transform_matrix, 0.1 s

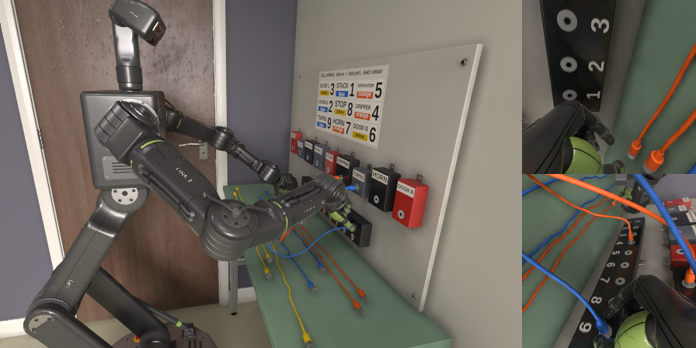R 624 -193 107, 66 -5 -75, 8 100 0, 13, tips 15 27 124, 16 67 126, 6 44 70, -10 40 62, -21 40 56. L 581 250 44, 8 71 -70, -100 2 -10, 12, tips 15 -28 124, 16 -65 126, 6 -43 74, -10 -40 66, -21 -39 59. Base. Camera 175 -890 497, 23 93 -29, 97 -24 2
right matrix: -0.743 0.079 0.664 0.624 0.058 0.997 -0.054 -0.193 -0.666 -0.002 -0.746 0.107; gripper: 0.013; thumb: 0.015 0.027 0.124; index: 0.016 0.067 0.126; middle: 0.006 0.044 0.070; ring: -0.010 0.040 0.062; little: -0.021 0.040 0.056
left matrix: 0.056 -0.995 0.080 0.581 -0.705 0.017 0.709 0.250 -0.707 -0.096 -0.700 0.044; gripper: 0.012; thumb: 0.015 -0.028 0.124; index: 0.016 -0.065 0.126; middle: 0.006 -0.043 0.074; ring: -0.010 -0.040 0.066; little: -0.021 -0.039 0.059
base: 0.000 0.000 0.000

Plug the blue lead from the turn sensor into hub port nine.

right matrix: -0.744 0.079 0.664 0.618 0.058 0.997 -0.054 -0.192 -0.666 -0.002 -0.746 0.110; gripper: 0.011; thumb: 0.015 0.029 0.124; index: 0.016 0.066 0.126; middle: 0.006 0.043 0.073; ring: -0.010 0.040 0.064; little: -0.021 0.040 0.058
left matrix: 0.056 -0.995 0.079 0.581 -0.705 0.017 0.709 0.250 -0.707 -0.095 -0.700 0.044; gripper: 0.011; thumb: 0.016 -0.027 0.124
